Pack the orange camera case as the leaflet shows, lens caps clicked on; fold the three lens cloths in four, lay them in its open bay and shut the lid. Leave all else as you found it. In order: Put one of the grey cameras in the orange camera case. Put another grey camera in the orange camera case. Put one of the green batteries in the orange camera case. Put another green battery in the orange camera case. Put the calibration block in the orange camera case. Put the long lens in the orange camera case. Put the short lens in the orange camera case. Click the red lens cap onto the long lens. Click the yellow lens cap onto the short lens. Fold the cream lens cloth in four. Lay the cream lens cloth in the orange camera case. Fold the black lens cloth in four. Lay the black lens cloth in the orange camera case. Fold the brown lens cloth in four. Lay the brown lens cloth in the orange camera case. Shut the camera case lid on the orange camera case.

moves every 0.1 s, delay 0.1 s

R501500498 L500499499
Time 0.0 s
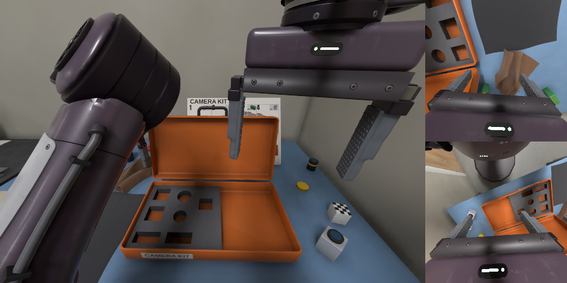C530 R521530287500600500405500531110e574491233 L431581353500600500405500530110e476508292 E518529

E510501
R500499499 E534504
R500499499 E568508
E599511
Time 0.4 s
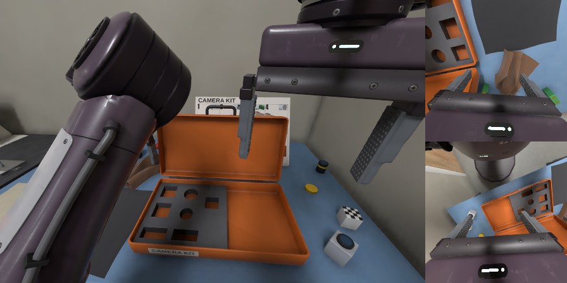C530 R528530284500600500409500542110e574491223 L447581361500600500409500542110e484507295 E525530

E618513
E621513
L500499498 E606512
E576509
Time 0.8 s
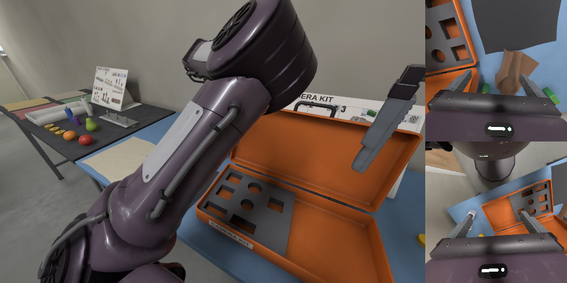C533 R550529265500600500437500578110e565490191 L511579370500600500437500578110e515506295 E551533

hold
hold
hold
hold
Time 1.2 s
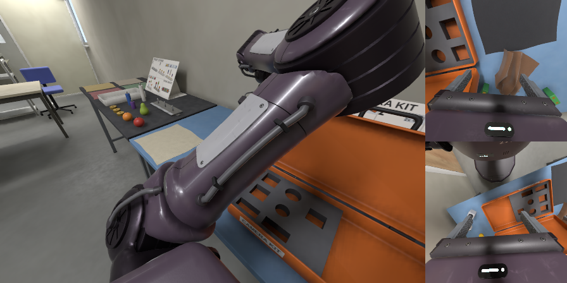C535 R557528255500600500454500589110e557489179 L539579365500600500454500589110e528506291 E563534

hold
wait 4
Re500496503 Le502499501
hold
hold
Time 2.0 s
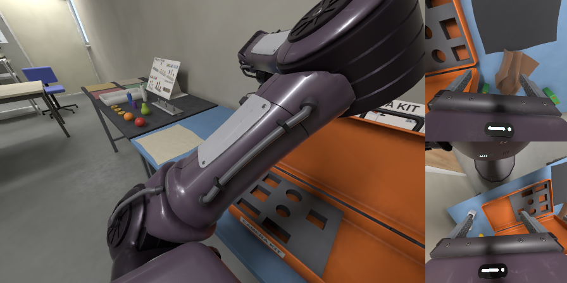C535 R557529255500600500454500589110e556489179 L539580365500600500454500589110e529506291 E563534

hold
hold
E495503
E475518
E443540
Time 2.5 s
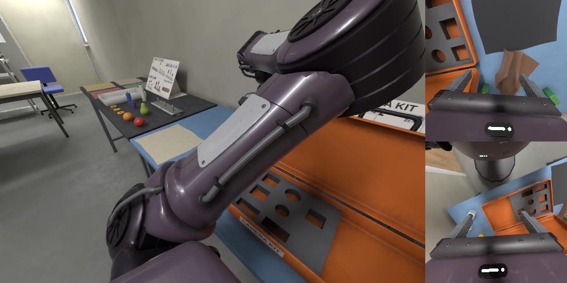C536 R556529257500600500451500587110e558489181 L535579366500600500451500587110e527506292 E561536

E410563
E387580
E379586
E388579
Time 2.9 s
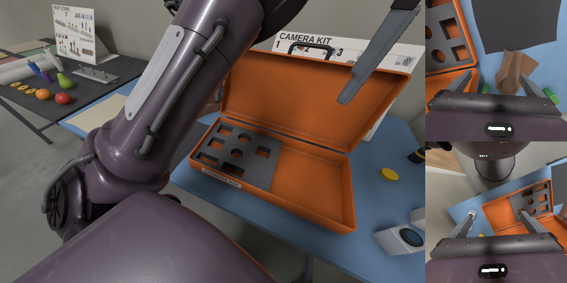C551 R541523277500600500423500564110e570483208 L482574372500600500423500564110e502500300 E540551

E413561
E448536
hold
hold
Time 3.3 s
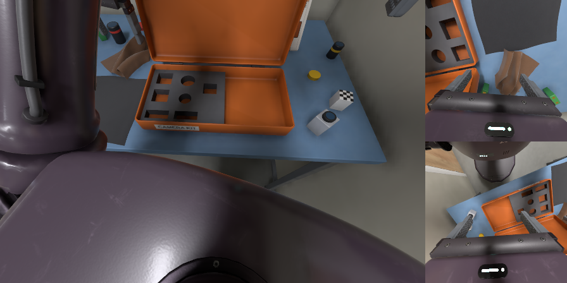C566 R521518293500600500405500532110e574478238 L432569361500600500405500532110e477495300 E519566

hold
hold
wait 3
R501497498e501497504 L501496499e500497502
R501492498e501493504 L501492499e500492502
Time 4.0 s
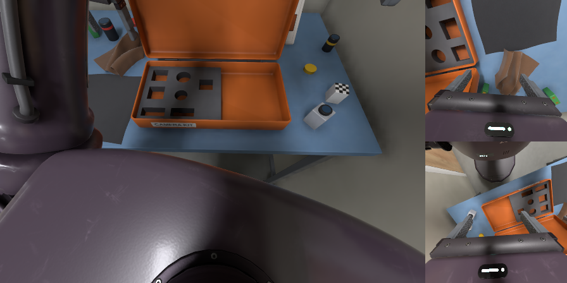C566 R521518293500600500405500531110e574478239 L431569360500600500405500531110e476495300 E518566

R501488499e500488503 L500488499e500488501
R500484499e500484503 L500483498e500484501
R500479498e500481502 L500479498e499481501
R500476498e502481502 L501476499e498479500
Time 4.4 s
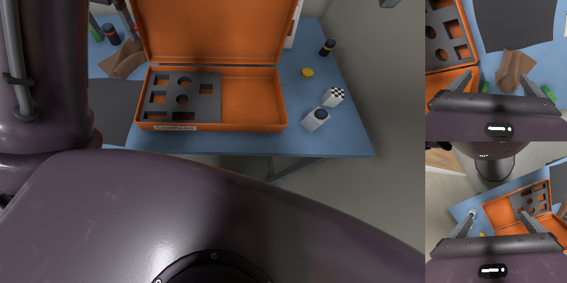C566 R521519293500600500405500531110e574478240 L431569360500600500405500531110e476495300 E518566

R501474498e503481502 L501473499e497479500
R501477499e501481502 L501476498e499480501
R501480499e500481502 L500480498e499481501
R501480499e500481502 L500480499e499481501
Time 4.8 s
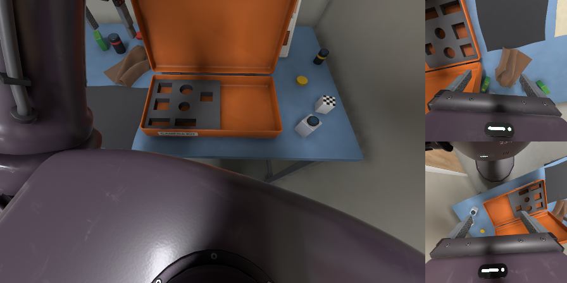C566 R521517293500600500405500531110e574477240 L431568360500600500405500531110e476493299 E518566

R501479498e500481502 L500479499e499481501
R500480498e500480502 L501480499e500481502
R500480498e499480502 L501479498e500481502
R501479498e500480502 L501478498e499480501
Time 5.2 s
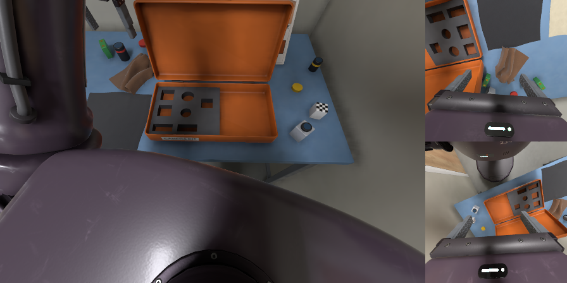C566 R521517293500600500405500531110e574477239 L431568360500600500405500531110e476494299 E518566

R501480498e500480502 L500479499e499480501
R501479499e500480503 L500479499e499480501
R500478499e500480502 L501478499e499480501
R500480498e500480502 L501479498e499481501
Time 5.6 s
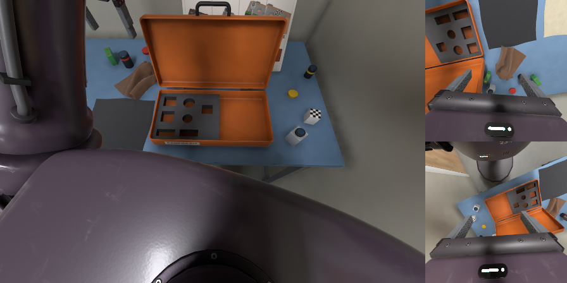C566 R521517293500600500405500531110e575478239 L431568360500600500405500531110e476495299 E518566

R501480498e500481502 L500480498e499481501
R501481498e500481502 L500481498e500482502
R501481498e500481503 L501480499e500481502
R501479499e500480503 L501478499e499480501
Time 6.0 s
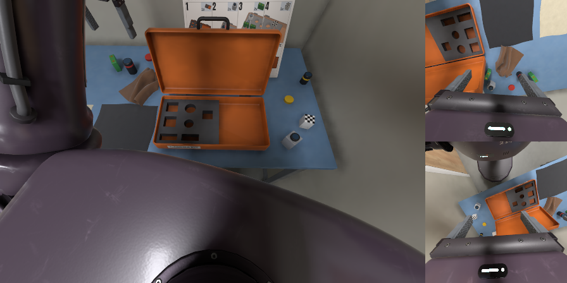C566 R521517293500600500405500531110e575478239 L431568360500600500405500531110e476495299 E518566

R501478499e500480502 L500478498e499480501
R500479498e500480502 L500479498e499481501
R500480498e500481502 L501479498e499481501
R501481498e500481502 L501480499e499481501
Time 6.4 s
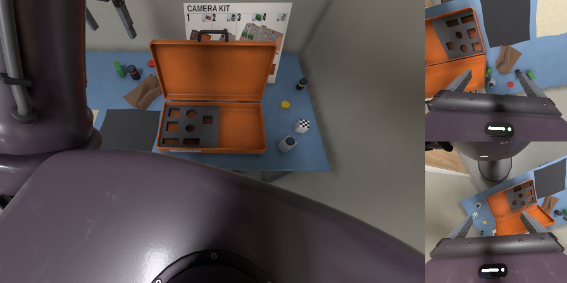C566 R521517293500600500405500531110e575478239 L431568360500600500405500531110e476495299 E518566

R501481498e500481502 L501481499e499481502
R501483498e499480503 L500483498e500482502
R501487498e497481503 L500486498e501484503
R500491498e498488503 L501491499e501490503
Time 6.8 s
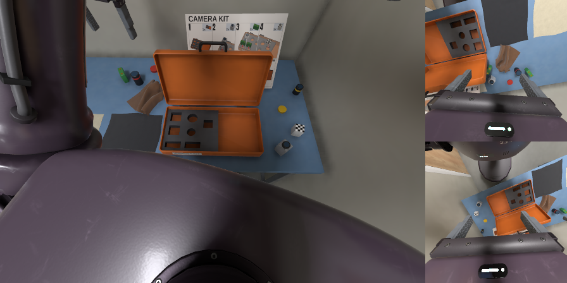C566 R521518293500600500405500531110e574477239 L431569360500600500405500531110e476494300 E518566

L501496499
R501499499
L500498498
hold
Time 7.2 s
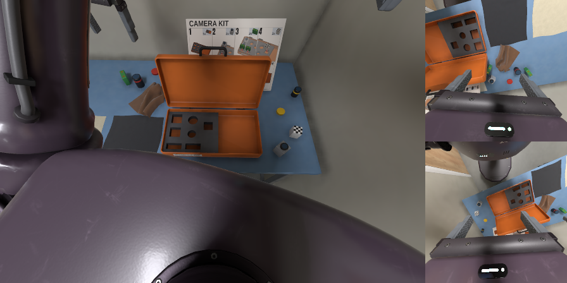C566 R521519293500600500405500531110e574478240 L431570360500600499405500531110e476495300 E518566

hold
hold
B502500508
B505501524
B509502541
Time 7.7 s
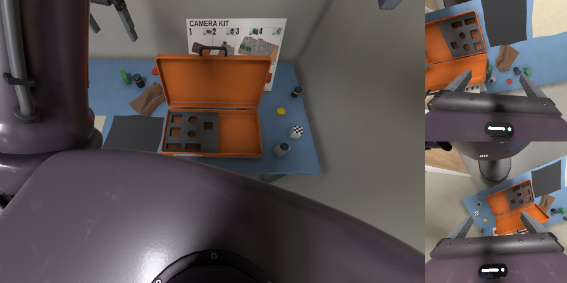C566 R521519293500600500405500531110e574478240 L431569360500600500405500531110e476495300 E518566

B512502554
B513503561
B513503562
B513503558
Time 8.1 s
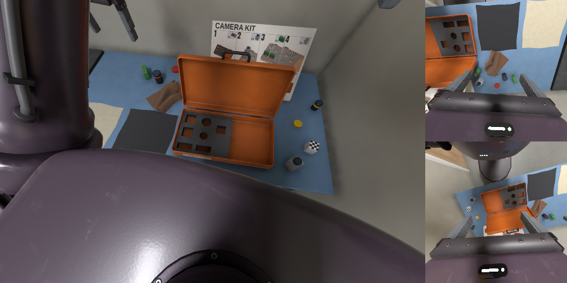C566 R521519294500600500405500531110e574478240 L431569360500600499405500531110e476495300 E518566

B511502549
B507501535
B503500517
hold
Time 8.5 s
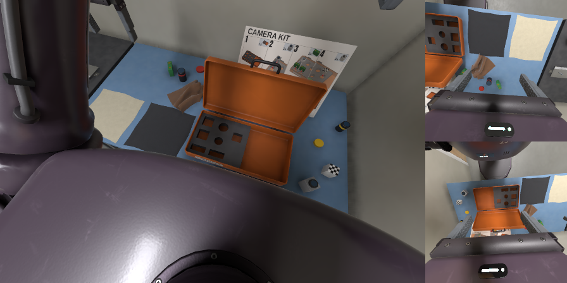C566 R521519293500600500405500531110e575478239 L431570360500600499405500531110e477495299 E518566

hold
hold
hold
hold
